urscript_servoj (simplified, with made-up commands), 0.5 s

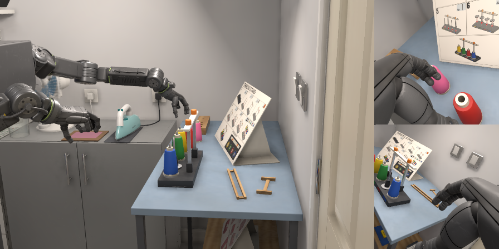R joints 1 63 4 134 86 -54 9, 409 -188 1141, 6 46 -88, 79 52 32, 57, tips 13 5 105, 20 74 105, 6 74 106, -8 34 56, -18 33 50. L joints 39 68 -41 75 44 -58 77, 561 573 1016, 24 -13 -96, -47 -88 0, 60, tips 12 -3 105, 20 -75 106, 5 -75 105, -8 -34 56, -18 -33 50. Torso joints 839. Base. Camera 845 -1246 1449, -14 96 -25, 99 13 -3
right: servoj([0.0095, 1.0956, 0.0746, 2.3426, 1.5022, -0.9405, 0.1526])
right: rq_move(74)
right: set_thumb([0.013, 0.005, 0.105])
right: set_index([0.020, 0.074, 0.105])
right: set_middle([0.006, 0.074, 0.106])
right: set_ring([-0.008, 0.034, 0.056])
right: set_little([-0.018, 0.033, 0.050])
left: servoj([0.6779, 1.1925, -0.7082, 1.3171, 0.7635, -1.0112, 1.3449])
left: rq_move(65)
left: set_thumb([0.012, -0.003, 0.105])
left: set_index([0.020, -0.075, 0.106])
left: set_middle([0.005, -0.075, 0.105])
left: set_ring([-0.008, -0.034, 0.056])
left: set_little([-0.018, -0.033, 0.050])
set_torso([0.839])
set_base([0.000, 0.000, 0.0000])

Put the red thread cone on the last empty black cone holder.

right: set_thumb([0.013, 0.004, 0.105])
right: set_little([-0.018, 0.033, 0.049])
left: servoj([0.6856, 1.1386, -0.7149, 1.2291, 0.7154, -0.9818, 1.3527])
left: rq_move(64)
left: set_index([0.020, -0.076, 0.106])
left: set_ring([-0.008, -0.034, 0.055])
left: set_little([-0.018, -0.033, 0.049])
set_base([0.000, 0.000, 0.0001])
